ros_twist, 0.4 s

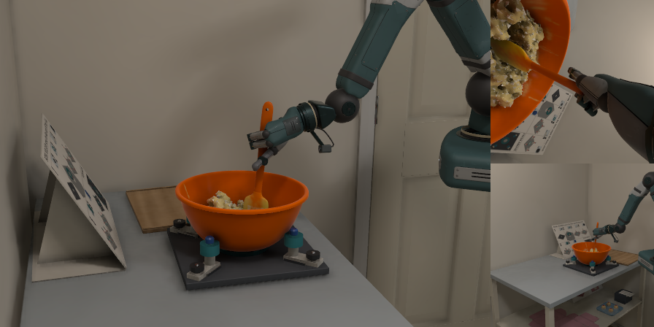R 553 343 245, 95 -1 -32, 2 100 3, 0, tips 64 96 80, 23 46 57, 6 45 53. Base. Camera 29 1611 606, 36 -89 -28, -93 -38 0

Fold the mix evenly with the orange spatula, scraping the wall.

twist: {linear: {x: 0.026, y: 0.122, z: -0.004}, angular: {x: -0.01, y: 0.01, z: 0.13}}
gripper: {position: 0.000}
thumb: {thumb_x: -0.013, thumb_y: 0.008, thumb_z: -0.003}
index: {index_x: 0.000, index_y: 0.000, index_z: 0.000}
middle: {middle_x: 0.000, middle_y: 0.000, middle_z: 0.000}
cmd_vel: {linear: {x: 0.000, y: 0.000}, angular: {z: 0.000}}
